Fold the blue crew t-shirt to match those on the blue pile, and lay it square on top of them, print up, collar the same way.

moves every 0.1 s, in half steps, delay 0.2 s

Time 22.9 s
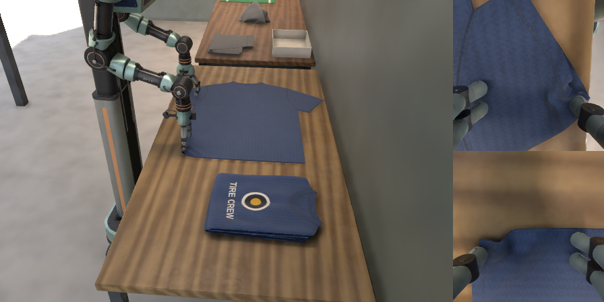C535 R459724581500600500500500600085t500449646i512551647m488550646e387637594 L452724691500600500403500523084t500551645i512450647m488450647e383627702

R500502500
hold
hold
hold
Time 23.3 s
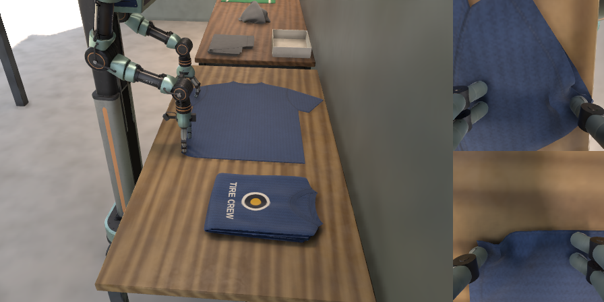C535 R459725581500600500500500600085t500449646i512551647m488550646e387637594 L452725691500600500403500523084t500551645i512450647m488450647e384628702

hold
R500502500 L500502500
R500504500 L500504500
R500504500 L500504500
R500504500 L500504500
R500506500 L500504500
R500506500 L500506500
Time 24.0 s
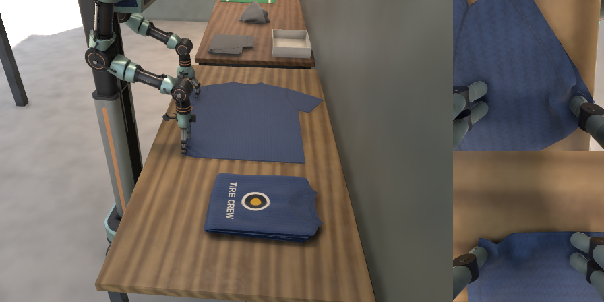C535 R459726582500600500500500600085t500449646i512551647m488550646e387638594 L452726691500600500403500523084t500551645i512450647m488450647e384628702

R499506499 Li500499499m500499499
hold
R500504500500500500500m500500501
L500504500i500499500
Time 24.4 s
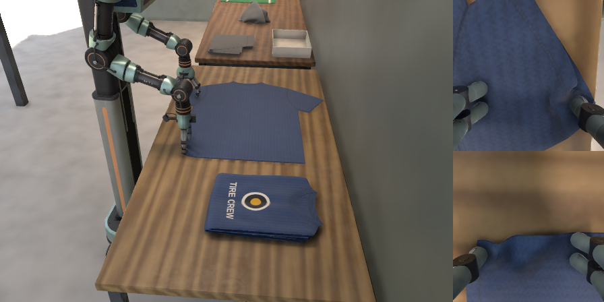C535 R459727581500600500500500600085t500449646i512551646m488551646e387638593 L452727691500600500403501523084t500551645i512450646m488450646e384628702

R500506500
Li500499501m500499501
R500504500
Li500499501
L500506500
Rt500499500 Lt500501500
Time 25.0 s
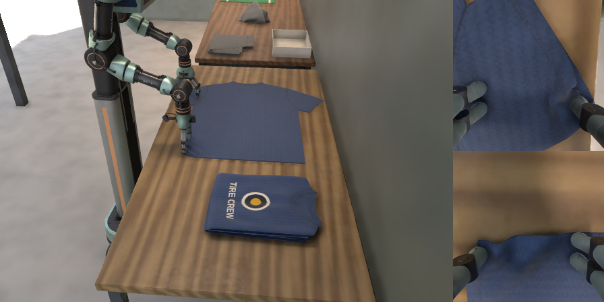C535 R459727581500600500500500600085t500449645i512551646m488551647e387638593 L452727691501600500403501523085t500551645i512450647m488449647e384628702

L500506500501500501500
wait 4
Rt500501500i500499500m500499500 Lt500499500m500501500
R500504503t500507500i500494500m500494500 L501504499t500493500i500505500m500505500
Rt500516500i500488500m500488500 L504504498t500485500i500511500m500511500
R500504506t500526497i500480499m500480499 Lt500475498i500519499m500519499
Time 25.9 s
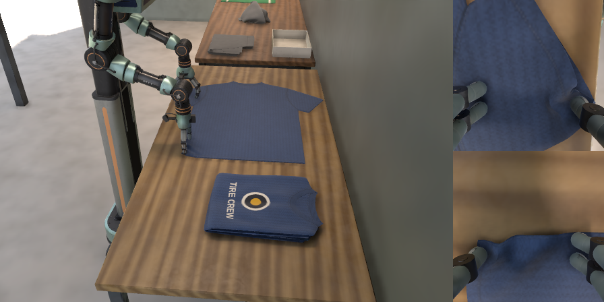C535 R459727581500600500500500600084t500449645i512550646m488550646e387638593 L452727691501600500403501523083t500551645i512450647m488450647e384628701

R500506506t500532494i500476497m500475497 L504506498t500469494i500525497m500524497
R497506506t500527493i500477496m500475496 Lt500473493i500525496m500525496
R499504504t500515496i500484497 L501504499t500484495
Rt500498501i500498500m500495500 L501502499t500501501i500503500m500504500
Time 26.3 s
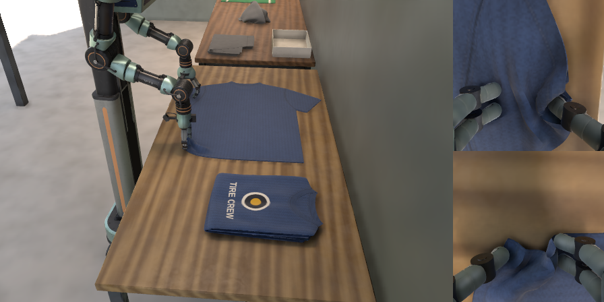C535 R459727583500600501501499600037t500477642i512530645m488533645e387637594 L453727691501600500403501523038t500523642i512469645m488469645e385628701

R500500503t500487505i500507503m500505503 L504500498t500513505i500494502m500494502
R500500506t500474506i500520504m500518504 L504500498t500526506i500481503m500481503
Rt500486504i500510503m500509503 L504500498t500513504i500490503m500490503
R499502507t500482502i500515501m500515501 L506502500t500515502i500484503m500484503
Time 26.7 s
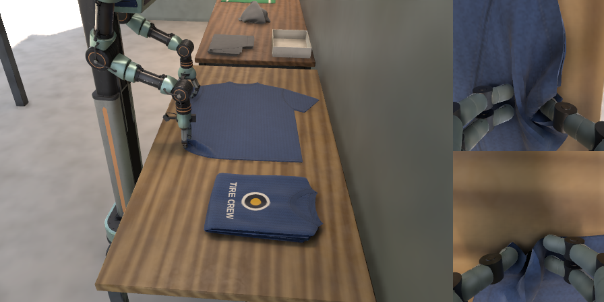C535 R459727583500600500500500600036t500474644i512527646m488526645e387637595 L454727690500600500403500523035t500526644i512474645m488474645e386629701

R499504507t500490501i500508500m500509501 L506504500t500508501i500490502m500490502
Rt500491501i500508501m500510501 L507504498t500508500i500490501m500490501
R500506506t500499500i500501500m500502500 Lt500502500i500495501m500495501
R500506506t500510498i500492499m500493499 L506506497t500495500i500504500m500504500
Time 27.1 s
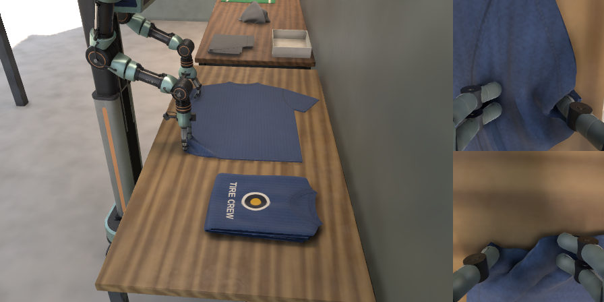C535 R459726584500600500500500600062t500459646i512539647m488537647e387637596 L455726690501600500403501523060t500540646i512463647m488463647e386629701

R499506507t500523495i500482497m500483497 L506504497t500484497i500513498m500513498
R499504507t500533491i500475495m500476495 L507504498t500473493i500521496m500521496
Rt500531490i500475494m500475494 L504504498t500467488i500526493m500526493
R497502509t500518494i500483496m500483496 L504502498t500477492i500520495m500520495
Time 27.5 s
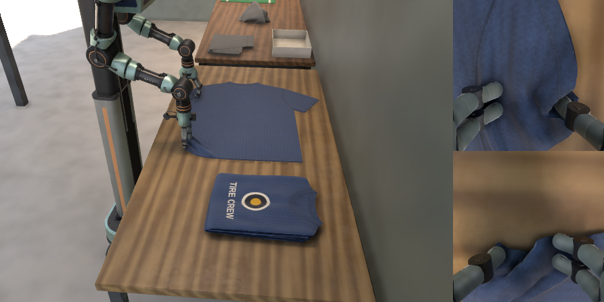C535 R459727585500600500500500600038t500473643i512528645m488528645e388637597 L456727690501600500403501523044t500531644i512469646m488469646e387630701

R497502511t500506500i500492499m500491499 L504502498t500490498i500511498m500511498
R497502514t500494504i500502502m500502502 L504502498t500504504i500499502m500499502
R500498500500500500500t500483507i500512504m500511504 L497498500t500515507i500490504m500489504
Rt500478507i500517504m500517504 Lt500521507i500484504m500484504
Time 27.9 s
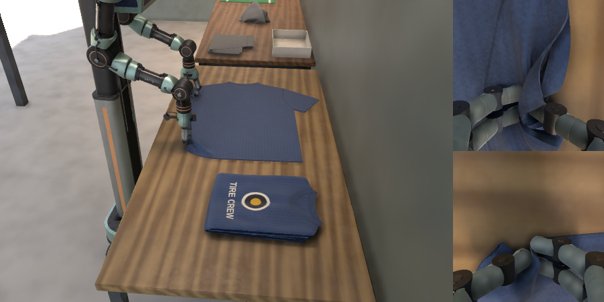C535 R459727585500600499500501600000t500494637i512510642m488511642e388637597 L456727690500600500403500523002t500508638i512488642m488488642e388630701

R500500500t500482505i500515503m500517503 L500500500t500518505m500486503
Ri500511502m500515502 Lt500512502i500489502m500489502
Rt500495501i500508502m500512502 Lt500508501i500492501m500492501
Ri500507501m500510502 Lt500506501i500493501m500494501
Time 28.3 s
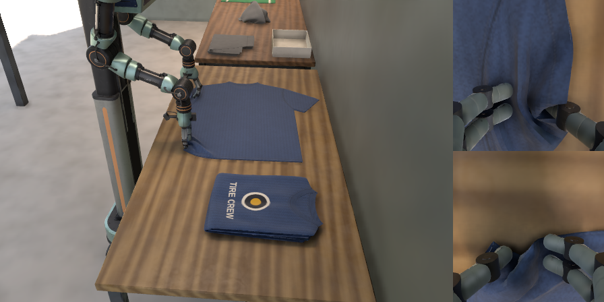C535 R460727585500600499500501600034t500473645i512524645m488524645e388637597 L456727690500600500403500523034t500526645i512475646m488475646e387630701

Ri500506501 Lt500505501m500495501
Ri500505501m500506502
Lt500497500i500502500m500502500
Rt500504499i500498500m500499500 Lt500491498i500507499m500506499
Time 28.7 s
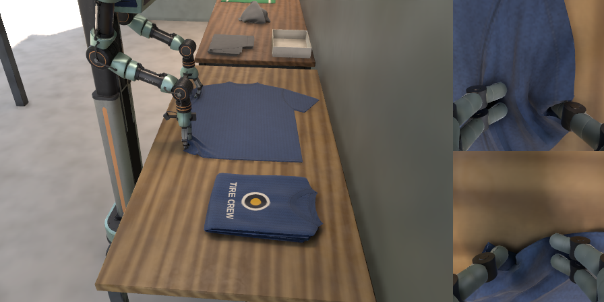C535 R460727585501600500500500600043t500470645i512530646m488531646e388637597 L456726690500600500403500523044t500531645i512470646m488470646e387630701

Rt500508498i500494499m500495499 Lt500486497i500511498m500510498
Rt500510498i500492499m500493499 Lm500509498
Rt500506499 Lt500495499m500506499
Rt500502500 Lt500500501i500502501m500502501
hold
